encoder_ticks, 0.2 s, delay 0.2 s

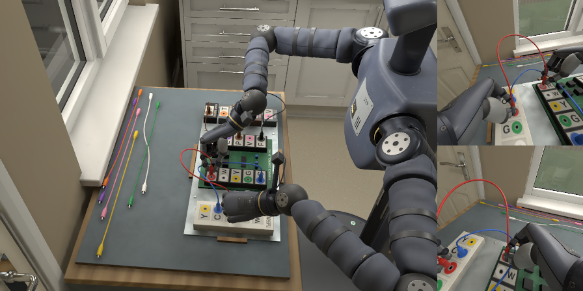R joints 82 20 -92 108 38 -64 111, 520 101 84, 3 51 -86, 100 -1 2, 0, tips 14 37 125, 16 59 126, 7 45 63, -10 43 56, -22 42 51. L joints 50 84 -63 137 44 -43 87, 453 227 85, 14 -49 -86, -99 -15 -8, 0, tips 14 -38 124, 15 -60 127, 6 -45 63, -10 -43 56, -22 -42 51. Torso joints 630. Base. Camera 445 889 977, 5 -70 -71, -100 -8 1
2982,2276,1001,3282,2485,1322,3307,0,14,37,125,16,59,126,7,45,63,-10,43,56,-22,42,51,2617,3000,1333,3601,2554,1556,3033,0,14,-38,124,15,-60,127,6,-45,63,-10,-43,56,-22,-42,51,630,0,0,2048

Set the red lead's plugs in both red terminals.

2968,2274,995,3278,2463,1328,3312,0,16,47,121,17,47,122,7,45,63,-10,43,56,-22,42,51,2595,3000,1323,3600,2500,1577,3062,0,16,-51,120,18,-45,122,6,-45,63,-10,-44,55,-22,-42,52,630,0,0,2048
